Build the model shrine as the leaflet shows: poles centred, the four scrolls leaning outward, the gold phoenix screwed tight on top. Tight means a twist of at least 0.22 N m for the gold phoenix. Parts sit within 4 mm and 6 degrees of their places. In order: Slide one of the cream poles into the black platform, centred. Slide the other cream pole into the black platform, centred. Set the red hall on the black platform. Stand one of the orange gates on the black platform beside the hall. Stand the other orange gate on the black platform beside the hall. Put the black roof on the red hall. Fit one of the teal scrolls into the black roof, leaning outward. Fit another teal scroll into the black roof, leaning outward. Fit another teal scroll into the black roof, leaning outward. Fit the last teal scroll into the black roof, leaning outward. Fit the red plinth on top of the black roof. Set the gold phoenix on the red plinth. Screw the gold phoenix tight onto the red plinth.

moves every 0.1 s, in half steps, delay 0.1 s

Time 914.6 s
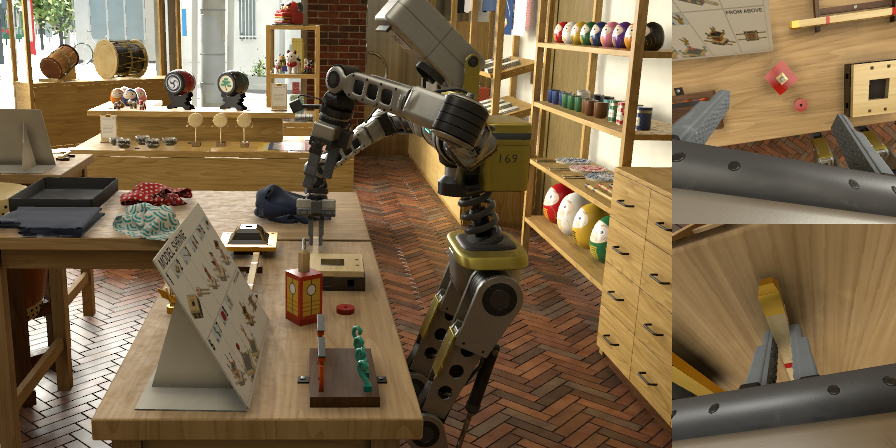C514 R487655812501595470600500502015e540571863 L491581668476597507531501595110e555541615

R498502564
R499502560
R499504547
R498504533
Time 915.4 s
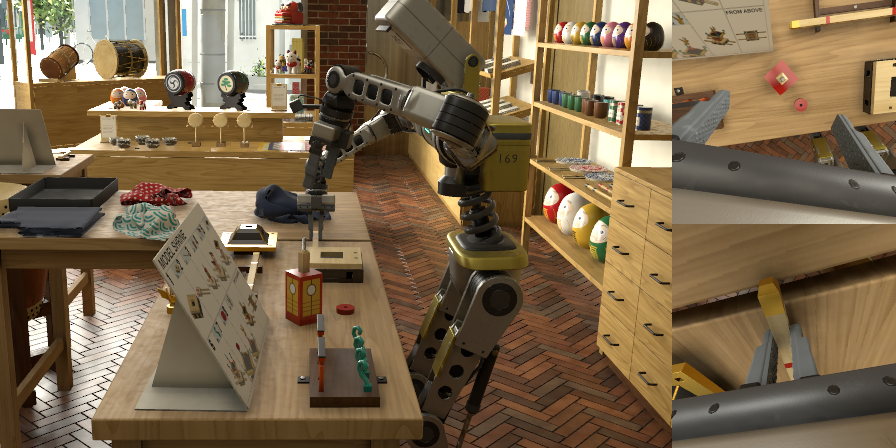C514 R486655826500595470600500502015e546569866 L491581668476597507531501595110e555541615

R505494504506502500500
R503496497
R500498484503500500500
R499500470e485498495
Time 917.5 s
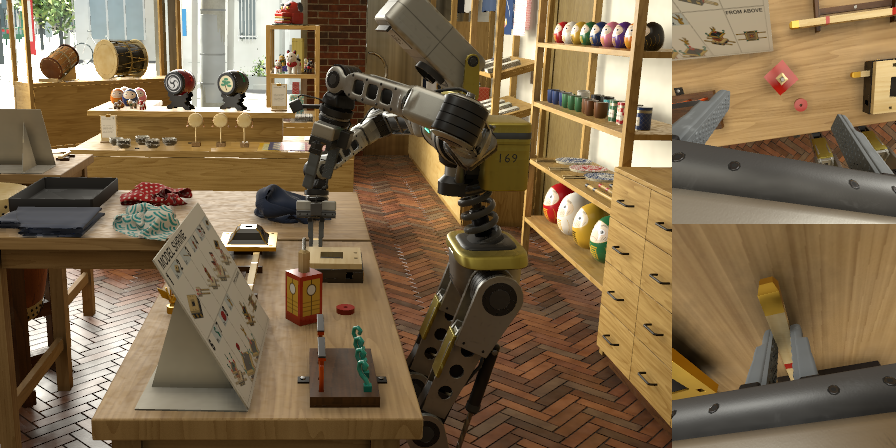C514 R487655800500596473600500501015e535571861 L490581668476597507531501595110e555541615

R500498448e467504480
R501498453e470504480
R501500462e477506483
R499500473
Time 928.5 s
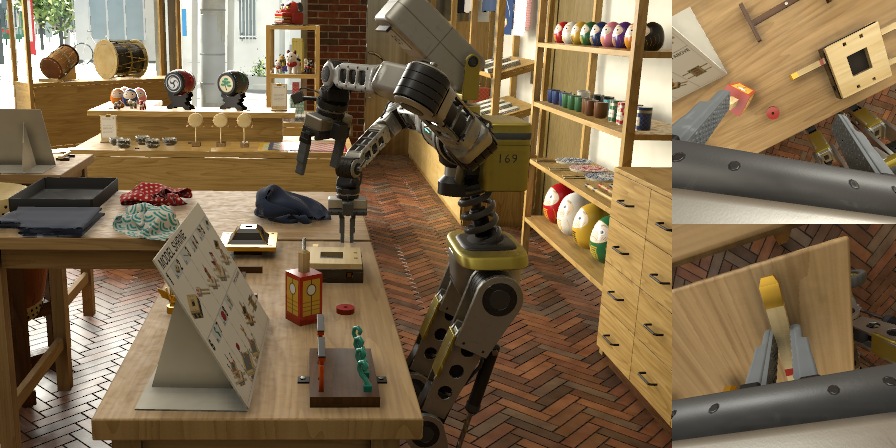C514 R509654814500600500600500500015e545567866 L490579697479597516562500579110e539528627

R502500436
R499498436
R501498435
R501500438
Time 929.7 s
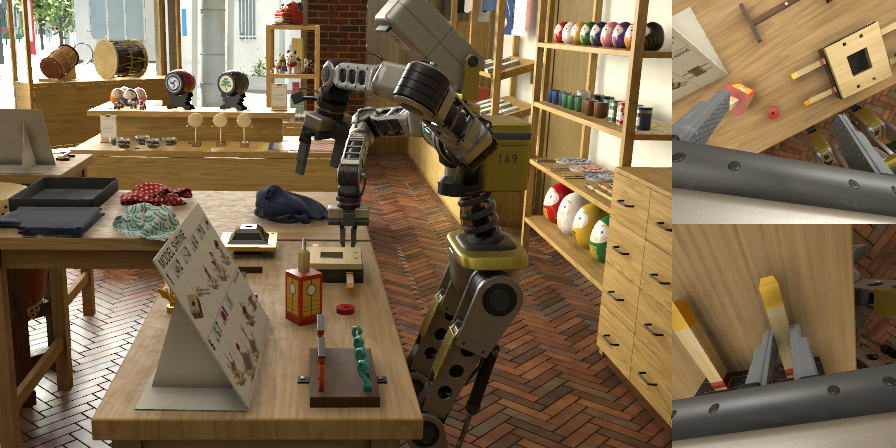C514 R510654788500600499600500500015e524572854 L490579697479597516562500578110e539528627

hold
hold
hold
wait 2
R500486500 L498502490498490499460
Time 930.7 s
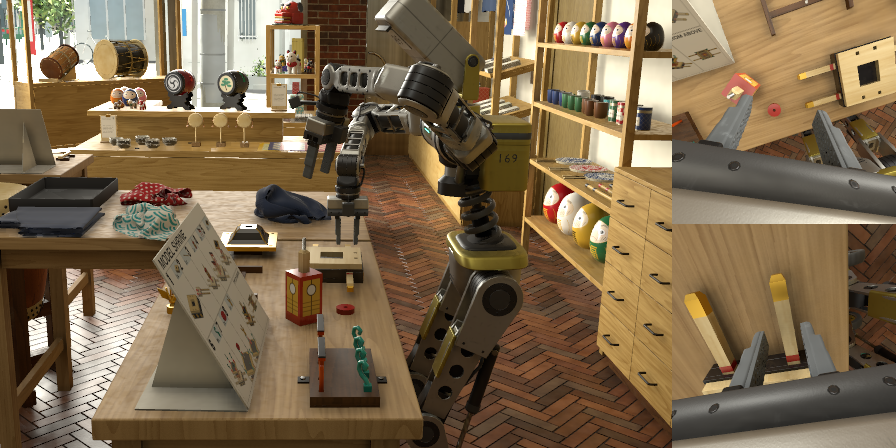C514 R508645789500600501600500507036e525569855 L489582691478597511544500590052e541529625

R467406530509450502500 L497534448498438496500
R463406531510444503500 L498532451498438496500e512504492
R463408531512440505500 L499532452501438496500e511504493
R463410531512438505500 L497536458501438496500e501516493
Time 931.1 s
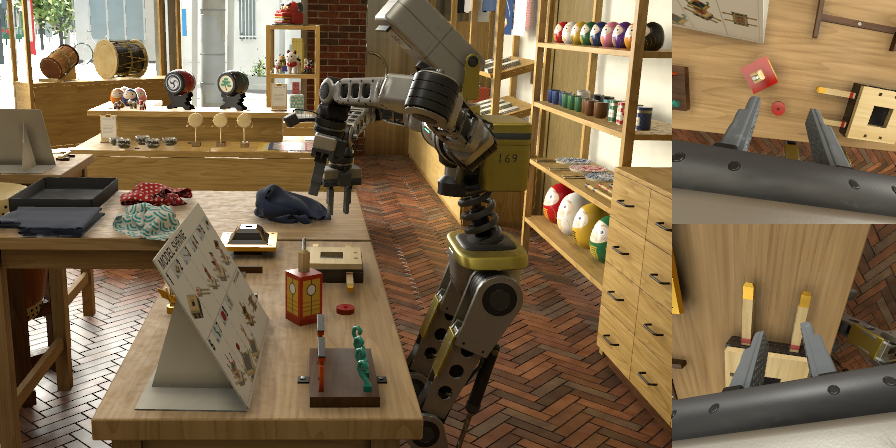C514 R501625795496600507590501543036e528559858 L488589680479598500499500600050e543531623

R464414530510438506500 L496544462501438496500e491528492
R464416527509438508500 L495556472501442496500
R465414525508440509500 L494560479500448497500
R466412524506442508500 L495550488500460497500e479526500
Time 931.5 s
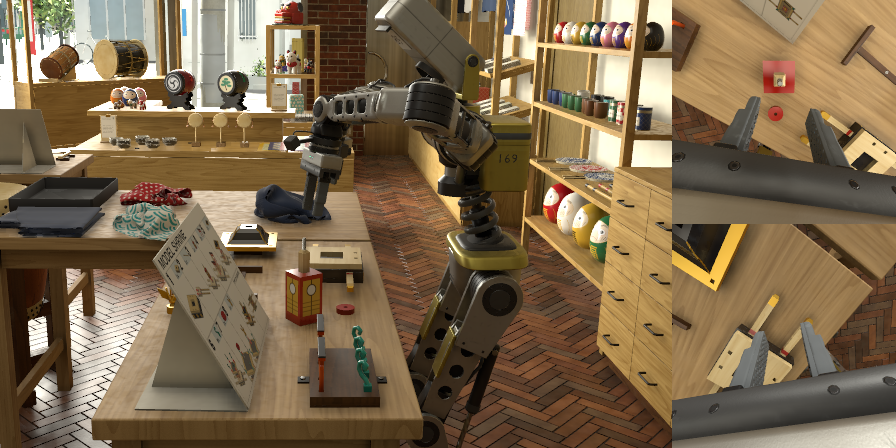C514 R493604802485598510558500582036e534552860 L487602672484598491452500588050e541536622

R468412522506444508500 L497536495501474498500
R470412519505448510500 L500520497500486500500
R476416516503454508500 L498506499500496500500
R484434513502468504500
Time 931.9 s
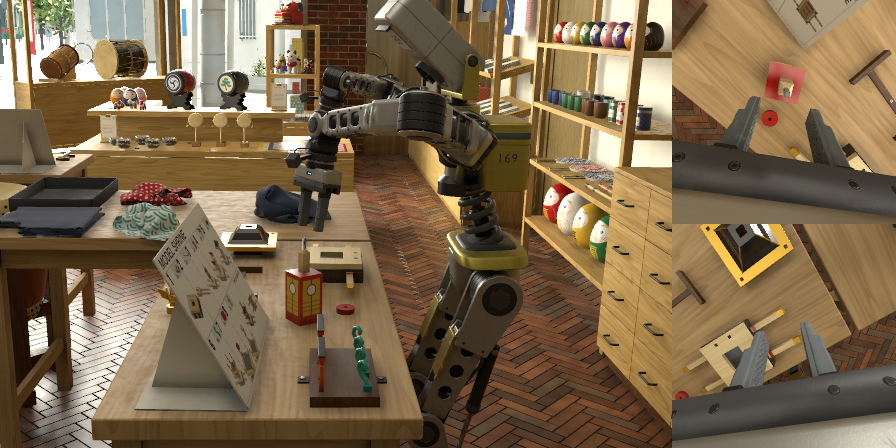C514 R487585806476597505523500597036e538548862 L487607671486598490441500581050e539539622

R492458506500480503500
R496480502e506488500
R497494500502498501500e503490500 L502498501
hold
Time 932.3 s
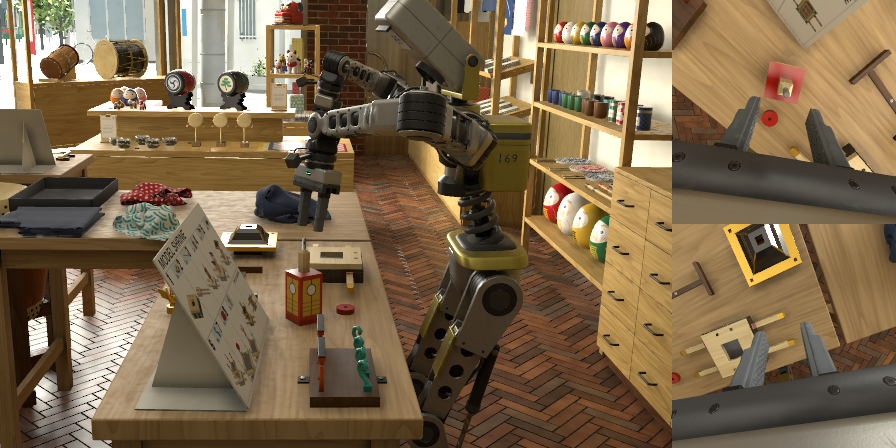C514 R485579807474597503514500599036e539546862 L487606671486599490442500581050e539540621

hold
hold
hold
L497514497
L494528498
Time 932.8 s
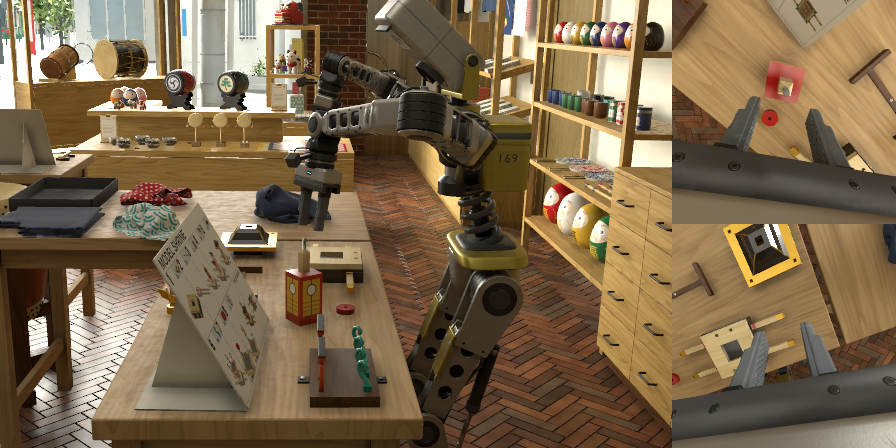C514 R485579807474597504514500599036e539546862 L487606671486599490442500581050e539539621

L491544495
L490554494
L491560492e488538495
L492558493500500503500e490538497
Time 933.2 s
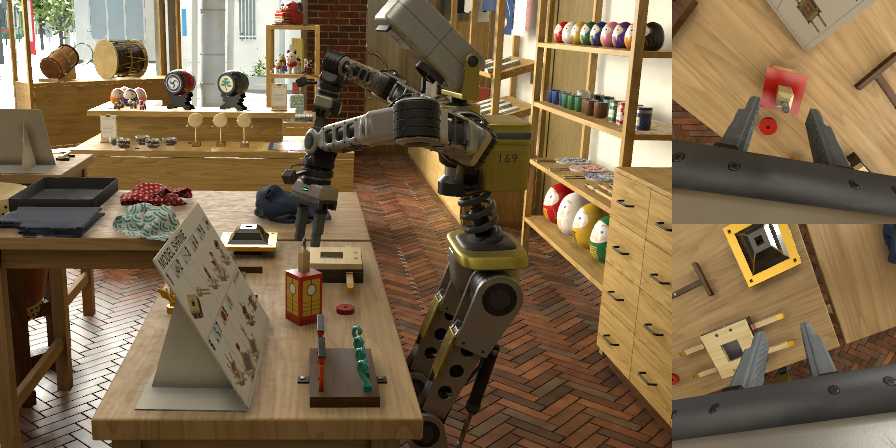C514 R485579807474597504514500599036e539546862 L485618670486599490442500581050e536545621

L494552495e492522501
L493542496
L494528498
L497518497
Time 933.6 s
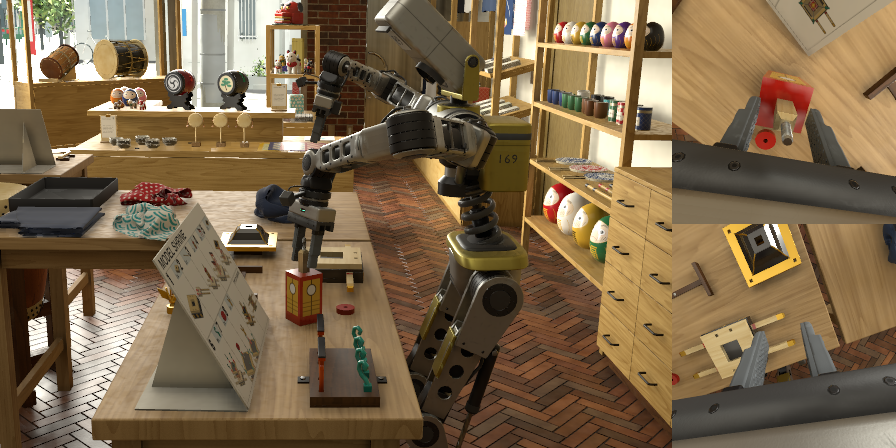C514 R485579807474597504514500599036e539546862 L483627669485598490442500581050e535548622

L501510498
hold
hold
L500500500500500500460
L500500500500500500460
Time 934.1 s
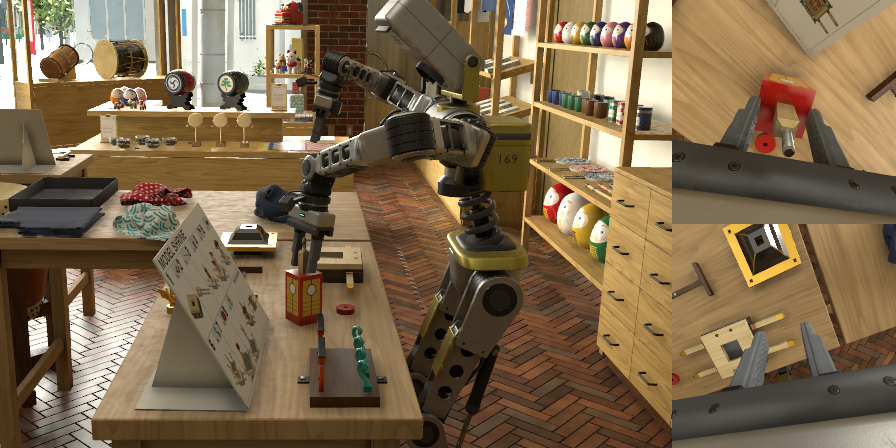C514 R485579807474597504514500599036e539546862 L483629669485598490442500581050e534549622

L500498500500500500460
L500498500500500500483
hold
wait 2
L499492502
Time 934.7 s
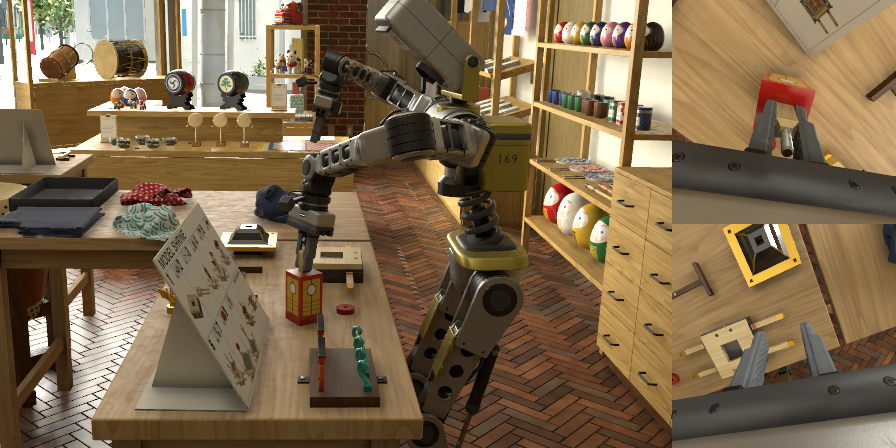C514 R485579807474597504514500599036e539546862 L483629669485598490442500581018e534549622

L500484506
L503470524500502500500
L509458548500506500500
R502500501 L514456575500512500500
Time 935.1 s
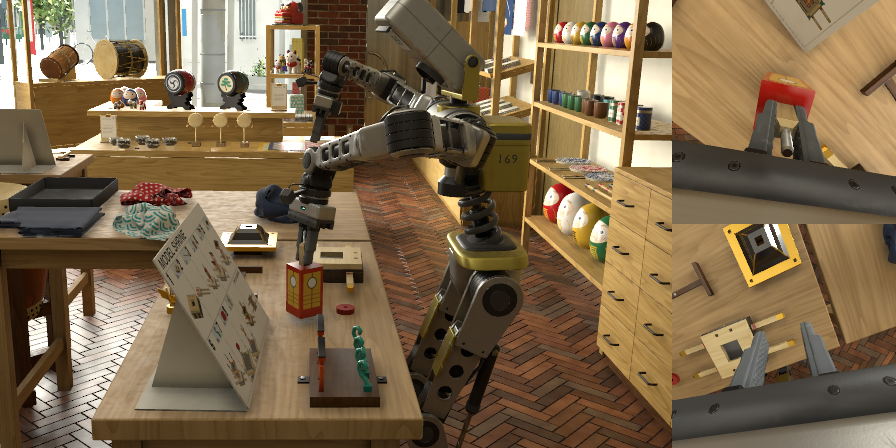C514 R485579807474597504514500599036e539546862 L484623674485598490443499582018e532547623

L519462595500518500500
L519468603500522500500e444466560
L521470605500522500500
L520472606500524500500
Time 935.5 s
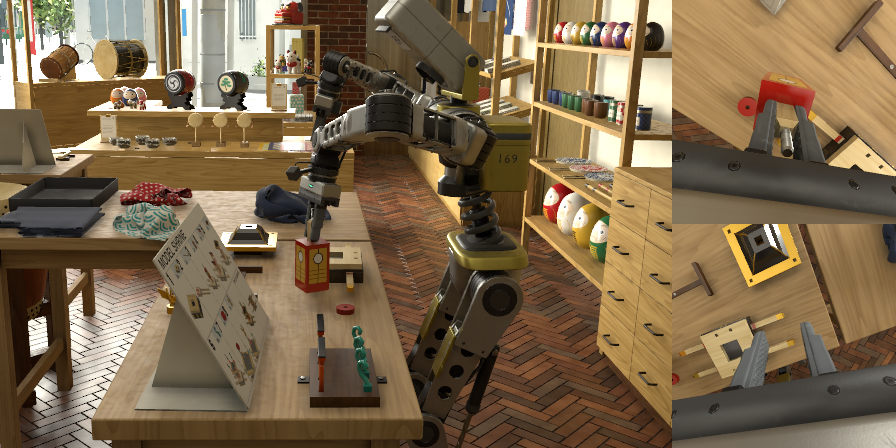C514 R485579807474597504514500599036e539546862 L488616692484598492454500589018e524542631

L520476606501524498500
L517480607501524498500
L517480607500526500500e457480587
L518482608500526500500e462480591
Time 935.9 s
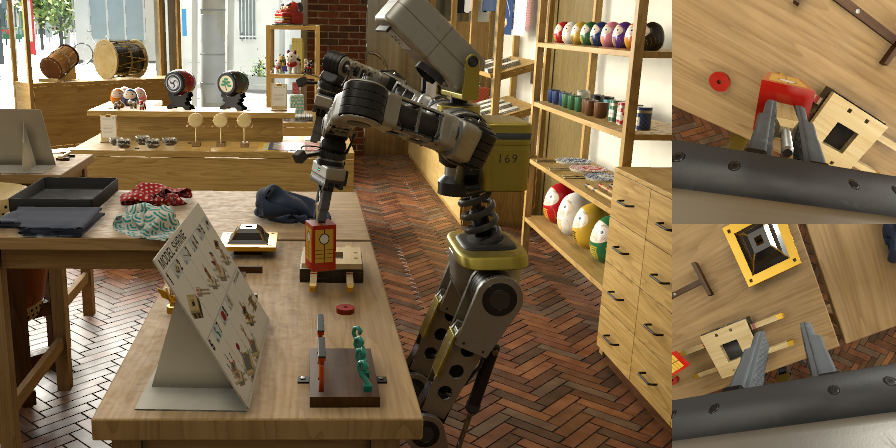C514 R485579807474597504514500599036e539546862 L492611715484598495471500596018e513537647

L517484609502526501500e467486593
L515488608502524501500e473494593
L515494608500522500500e478500597
L513502601501520498500e483506594
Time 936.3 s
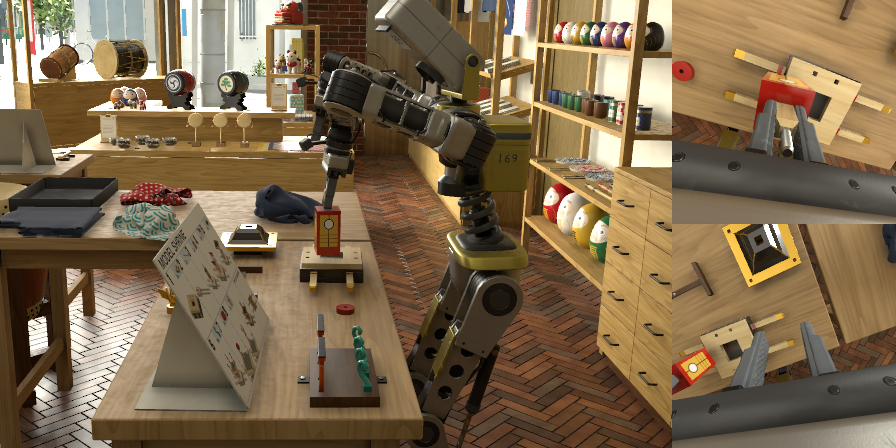C514 R486579807474597504514500599036e539546862 L495608738482598498489500599018e506534668

L513512590503518500500
L509522560502512501500
L504526530500506500500
L501516508500502500500
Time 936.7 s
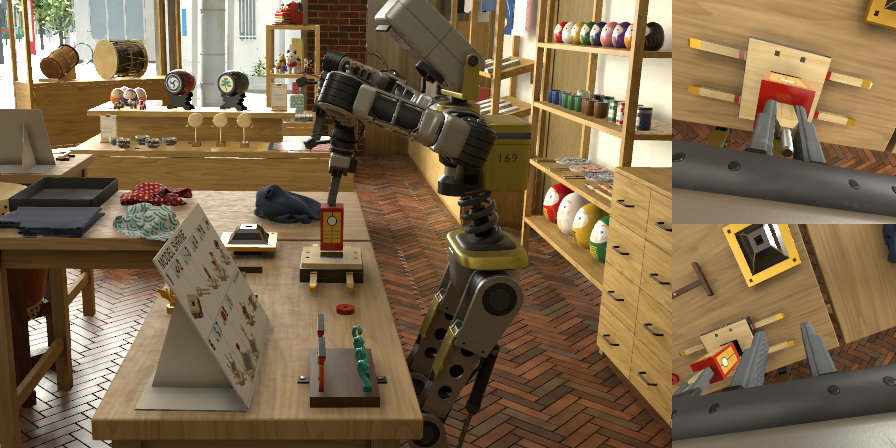C514 R486579807474597504514500599036e539546862 L498612755483598500500500600018e502537686

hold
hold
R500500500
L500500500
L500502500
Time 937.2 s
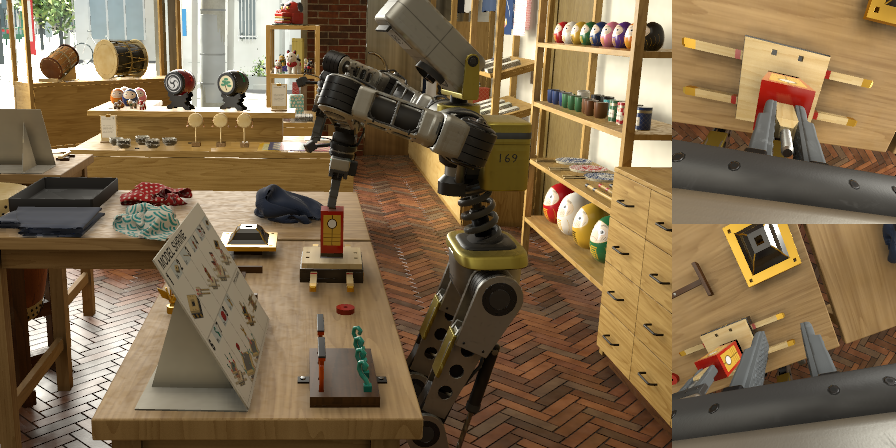C514 R485579807474597504514500599036e539546862 L498613755483598500500500600018e502537687

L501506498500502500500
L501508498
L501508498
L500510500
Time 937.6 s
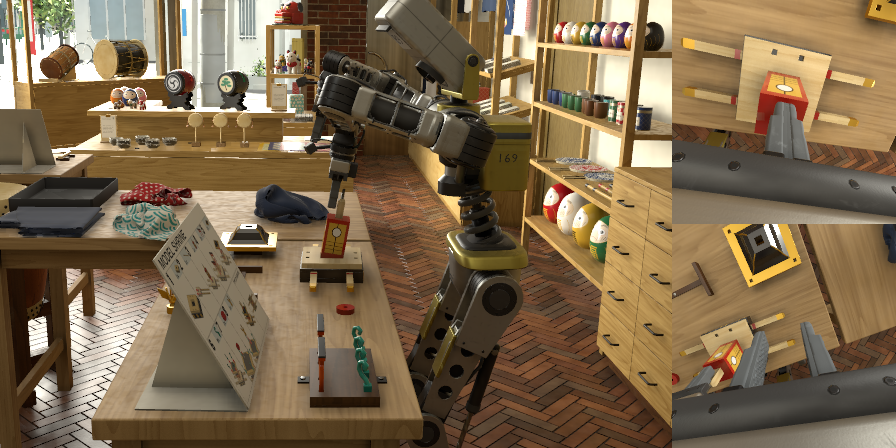C514 R485579807474597504514500599036e539546862 L498614755483598500501500600000e502538686

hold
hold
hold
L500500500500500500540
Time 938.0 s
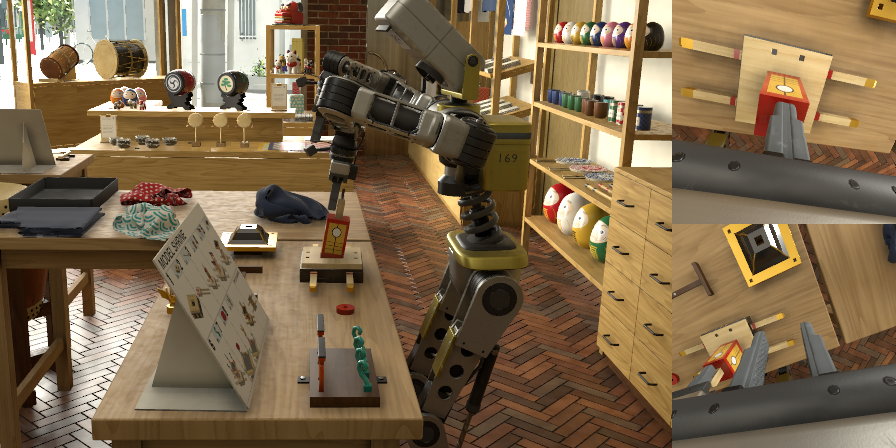C514 R485579807474597504514500599036e539546862 L498616755483598500501500600000e502539687

L500500500500500500540
L500500500500500500526
hold
L503502500
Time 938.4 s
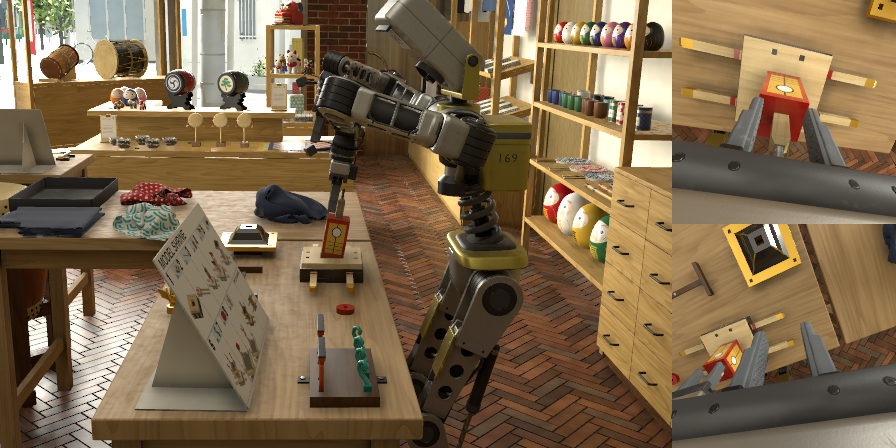C514 R485579807474597504514500599036e539546862 L498616755483598500501500600044e502539687

L508506499
L514508499500498497500
L518510500
L520512501
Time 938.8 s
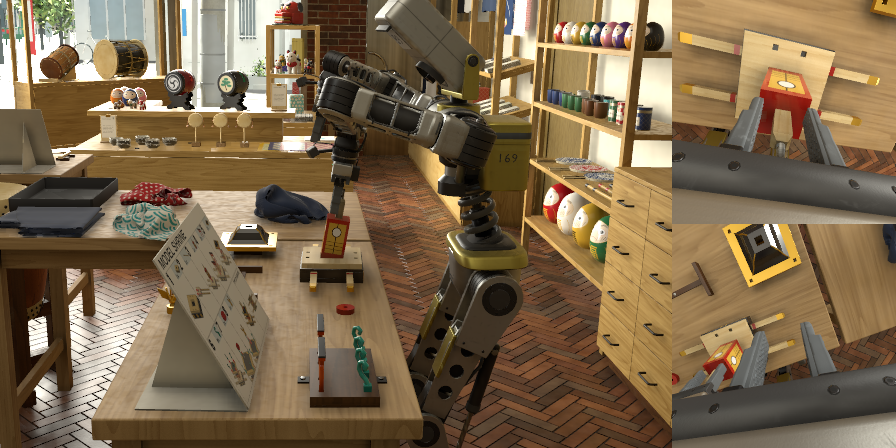C514 R485579807474597504514500599036e539546862 L500617755484599500500500600044e502539687

L516510500500498500500
L511506499
L506504500
hold
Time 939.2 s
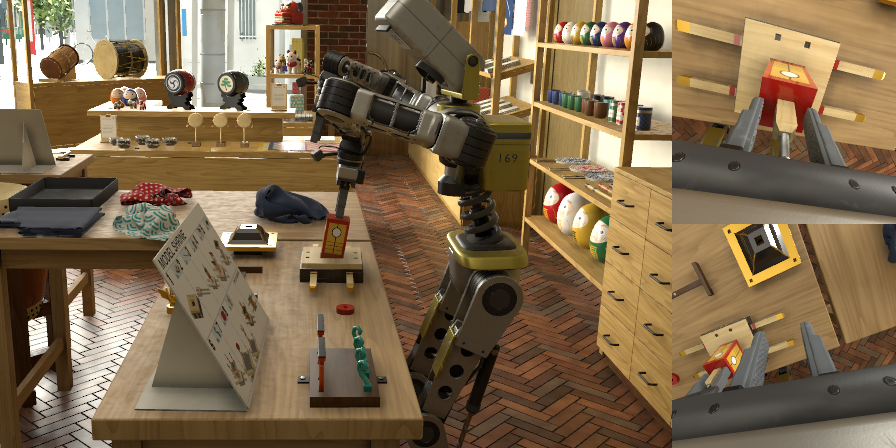C514 R485579807474597504514500599036e539546862 L503619755484599500499500600044e502540688

hold
L500500500501500498460
L500500500501500498460
L500500500500500500460
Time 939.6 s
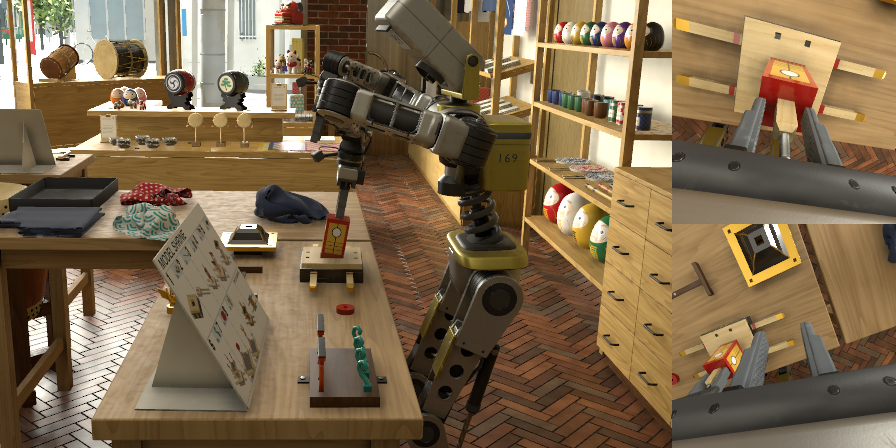C514 R485579807474597504514500599036e539546862 L503619755484599501499499600018e502540688

hold
hold
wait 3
L497500500500500497500
L494500500500500494500
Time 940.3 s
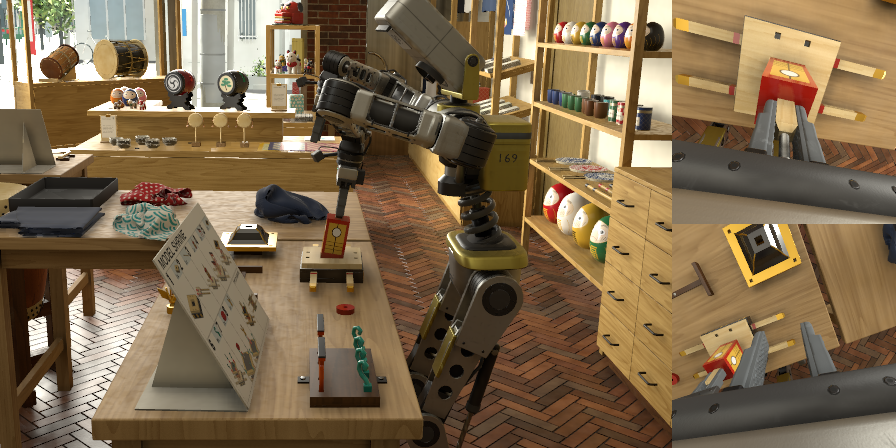C514 R485579807474597504514500599036e539546862 L503619755484599500499500600018e502540688

L490500499499502492500
L490502499501502490500
L490502499501500490500
L489502501501500490500
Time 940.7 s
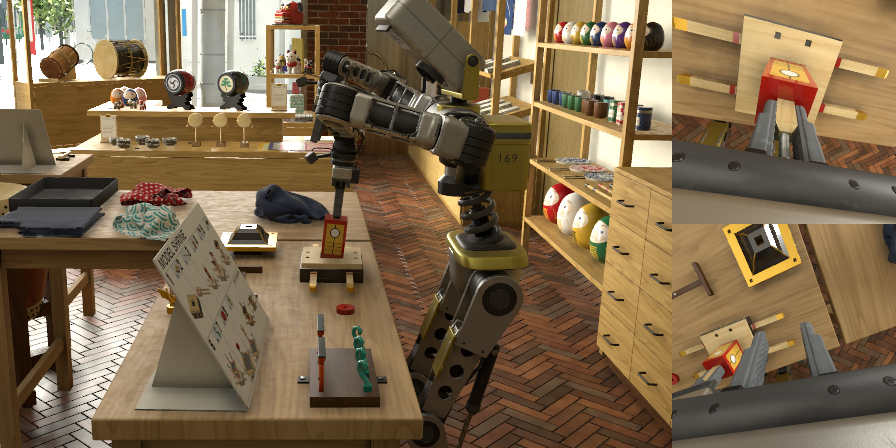C514 R485579807474597504514500599036e539546862 L501619755492600500500500600018e501543686

L489502501501502490500
L492502501501502493500
L494502500500500494500
L494502500
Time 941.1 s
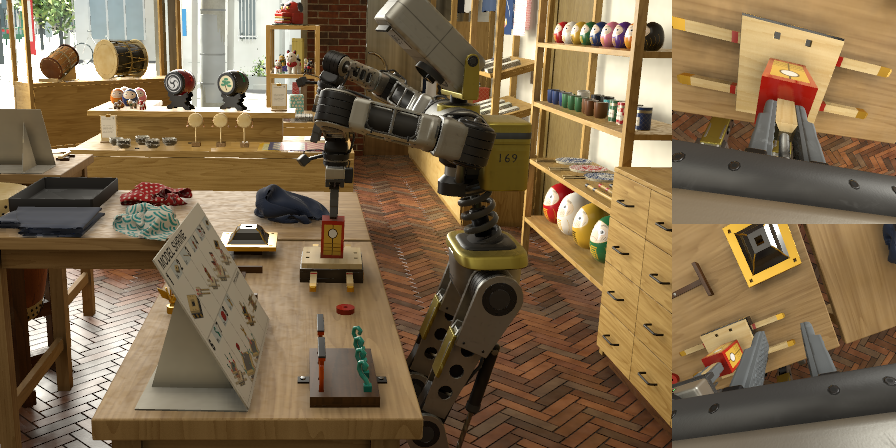C514 R485579807474597504514500599036e539546862 L499619755498600500501500600018e500545686

L497502500501500498500
hold
hold
L499502502500500500526
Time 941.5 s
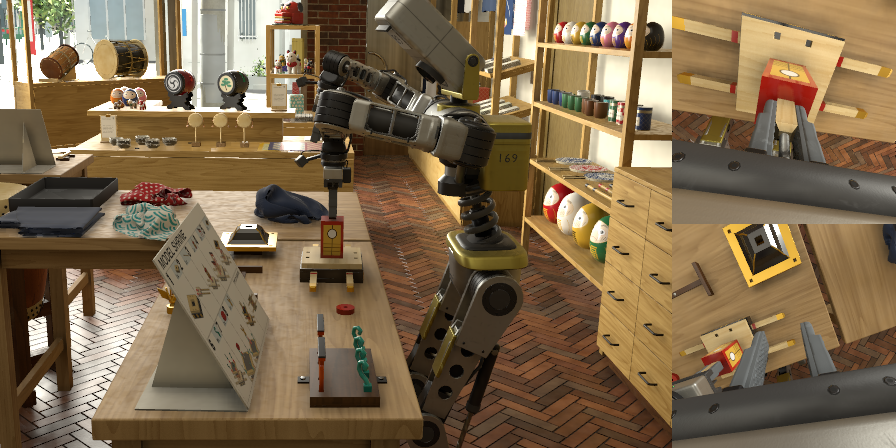C514 R485579807474597504514500599036e539546862 L499620755500600500501500600018e500545685

hold
hold
hold
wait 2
L500486500
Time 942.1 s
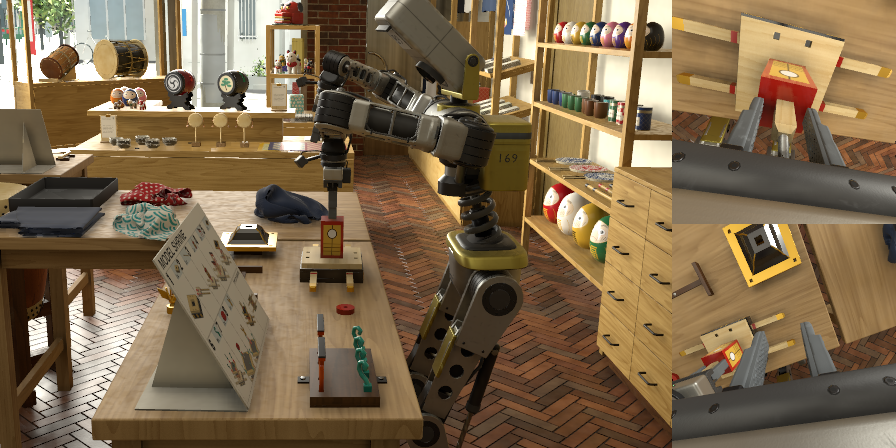C514 R485579807474597504514500599036e539546862 L499620755500600500501500600044e500546686

L500470500
L500448500
L500428497
L499418492500494500500
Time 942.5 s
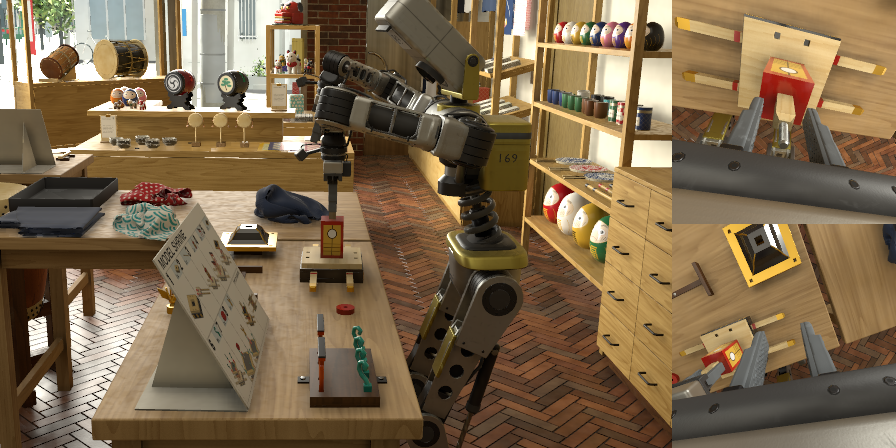C514 R485579807474597504514500599036e539546862 L499614755500600500501500600044e501543685

L500418482499484502500
L497440448499468502500e519456447
L496466412499456502540e522468416
L495490393499448502540e525482400
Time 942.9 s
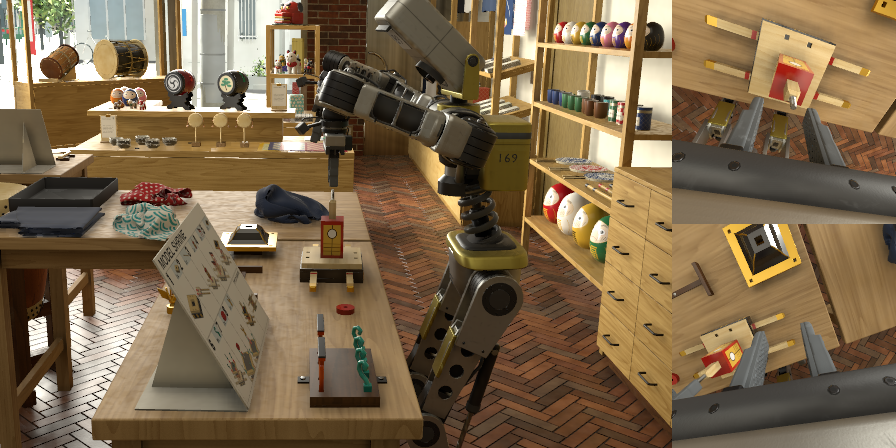C514 R485579807474597504514500599036e539546862 L498597747499600500484500599044e505532673

L494506390499444502540e531492400
L494516390499440502529e536498402
L496518391499436502500e541502406
L496518391497434503500e546506413
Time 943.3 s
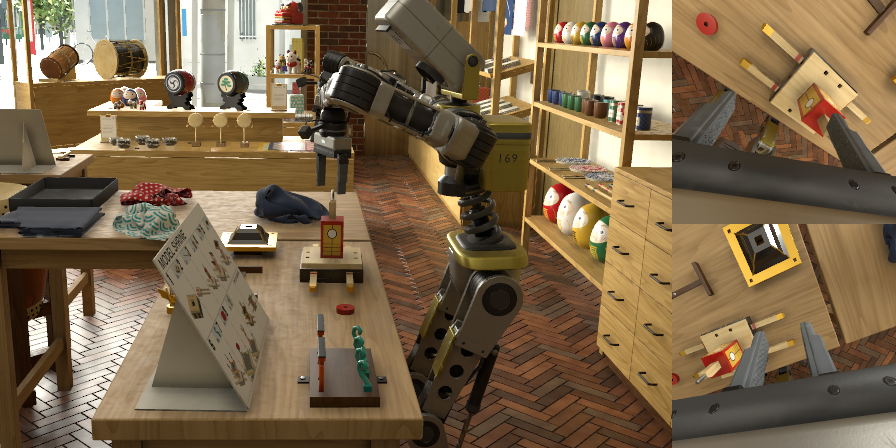C514 R485579807474597504514500599036e539546862 L497598724498600499444500583105e513532652

L496520391496432502500e550510417
L495520393496432502500e554514422
L493518394496430502500e554514431
L495518395497430500500
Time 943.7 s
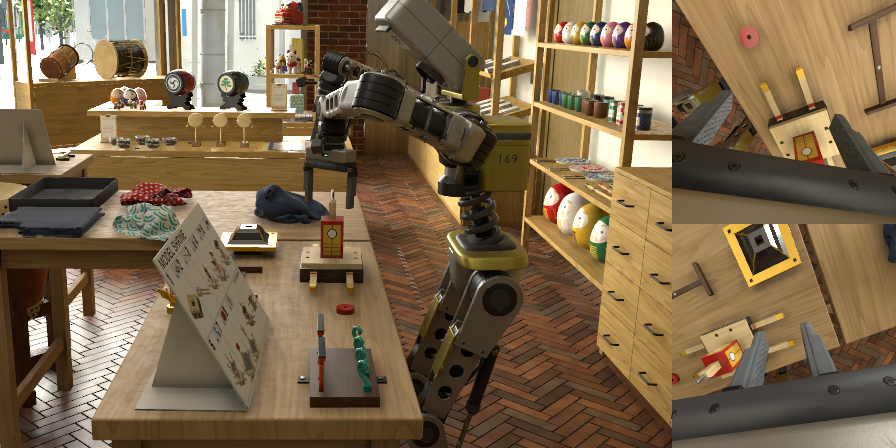C514 R485579807474597504514500599036e539546862 L496602700497600496411499546105e524535635

L496518397497430500500
L496518397496430499500
L495518398496430499500
L496518400496430499500
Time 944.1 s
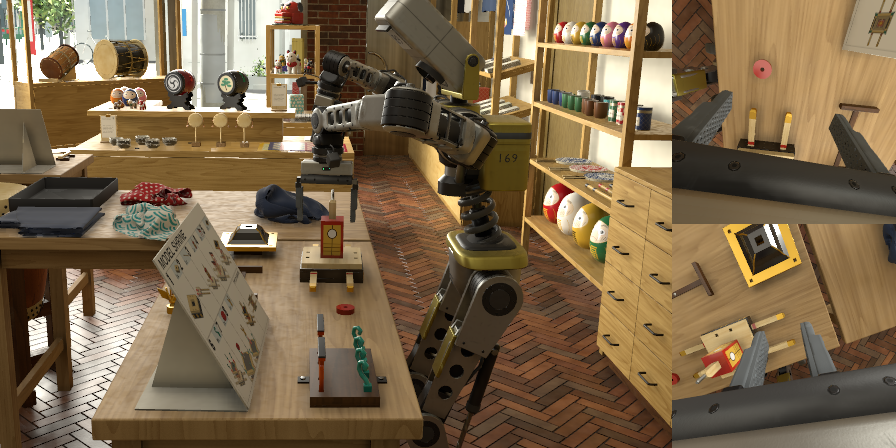C514 R485579807474597504514500599036e539546862 L495606678501600493400500494105e537541622

L498518398496432499500e556524466
L496518397496432499500e552528470
L495518395496430499500e546540474
L496520394496430499500
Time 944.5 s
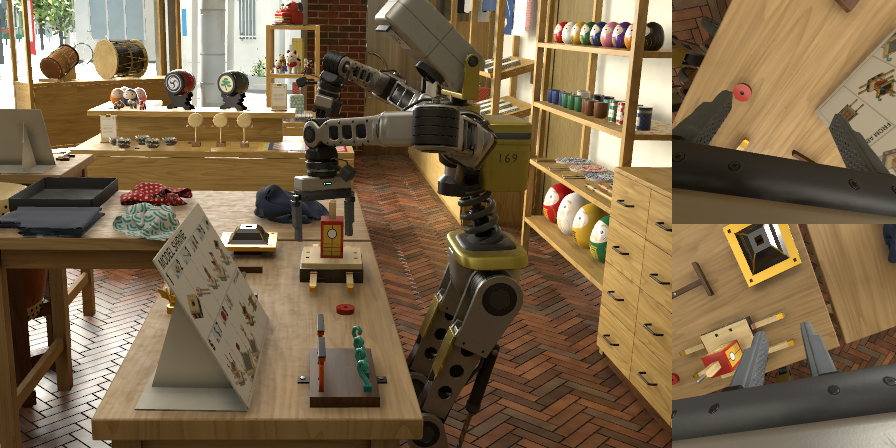C514 R485579807474597504514500599036e539546862 L494610656505600492416500445105e549548615

L497520392497432497500
L495518393497436497500
L495520393497438497500
L496524394497440497500
